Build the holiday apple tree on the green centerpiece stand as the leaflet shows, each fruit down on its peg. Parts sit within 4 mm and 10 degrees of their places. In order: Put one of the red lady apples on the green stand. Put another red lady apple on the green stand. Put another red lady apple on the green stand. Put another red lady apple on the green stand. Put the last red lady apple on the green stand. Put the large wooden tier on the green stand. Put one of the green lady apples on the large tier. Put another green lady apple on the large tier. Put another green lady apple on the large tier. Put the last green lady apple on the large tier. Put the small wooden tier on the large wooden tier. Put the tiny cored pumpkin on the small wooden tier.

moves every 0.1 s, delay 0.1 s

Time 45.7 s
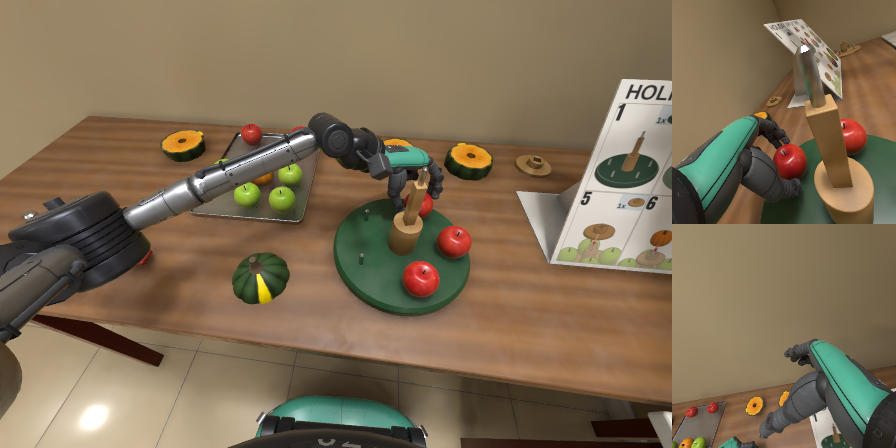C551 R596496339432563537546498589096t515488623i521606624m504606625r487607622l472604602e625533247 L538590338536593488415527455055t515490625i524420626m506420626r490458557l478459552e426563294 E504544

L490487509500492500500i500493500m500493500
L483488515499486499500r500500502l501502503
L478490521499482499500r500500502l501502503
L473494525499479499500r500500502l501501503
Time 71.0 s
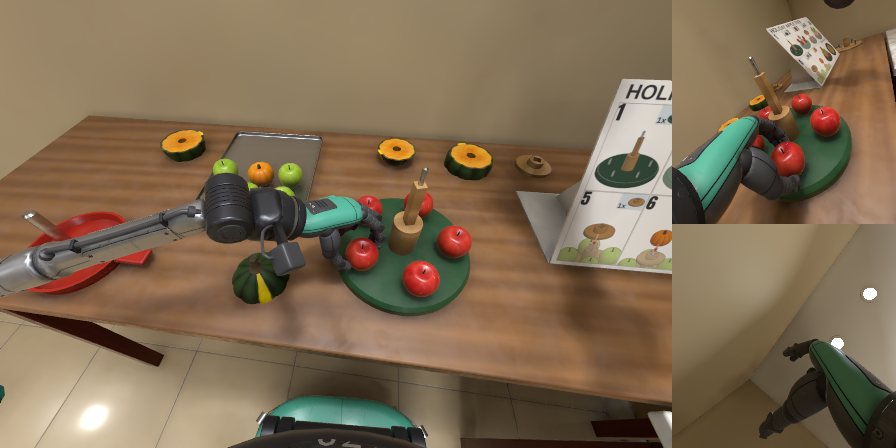C551 R603430351584448518445421527096t515488623i524605624m506606625r490540566l478539560e597539284 L509592309537593494423526441047t515484624i524422625m506422625r490457556l478458551e393562271 E504544

R502528508522475538500e480499512
R499529507521479536500e480498511
R496528506520483533500e480498510
R493526506519486529500e482498508
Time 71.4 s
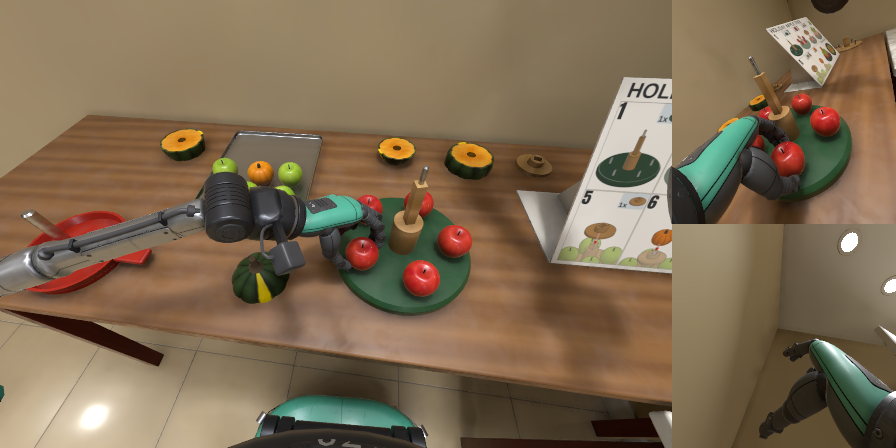C551 R605443355589489543495401486096t515488623i524605624m506606625r490540566l478539560e589539289 L509592309537593493423526441047t515484624i524422625m506422625r490457556l478458551e393562271 E504544

R492525505517489526500e484498507
R492522503515492523500e486498506
R492519502513495519500e488498505
R493515501510496515500e490498504
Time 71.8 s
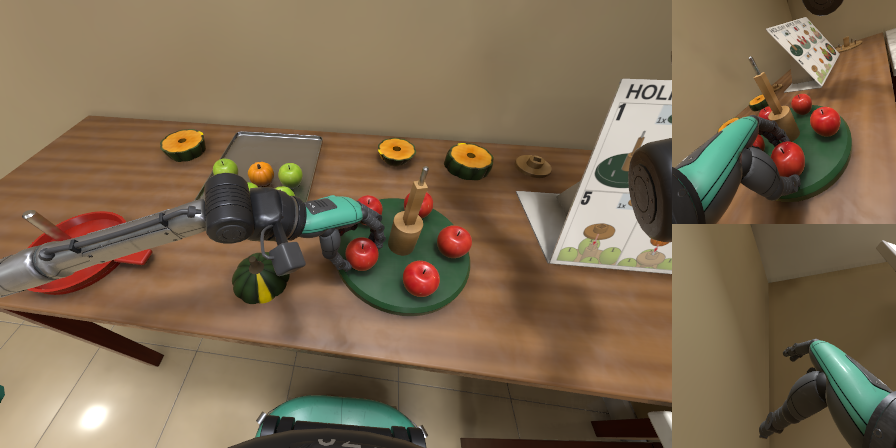C551 R601455357580509559536414464096t515488623i524605624m506606625r490540566l478539560e582538292 L509592309537593494423526441047t515484624i524422625m506422625r490457556l478458551e393562271 E504544

R495511501508497512500e492498503
R496508500505498508500e495499502
R498505500502499505500
R499502500501500502500
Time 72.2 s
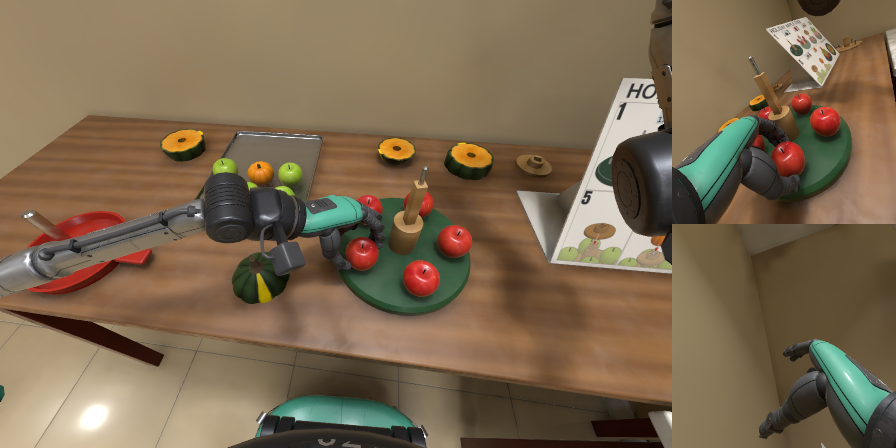C551 R599461358575516564553428456096t515488623i524605624m506606625r490540566l478539560e579538293 L509592309537593494423526441047t515484624i524422625m506422625r490457556l478458551e393562271 E504544

hold
hold
R501500500
R505504498499500501500 L499501500t500494499i500503500m500504499
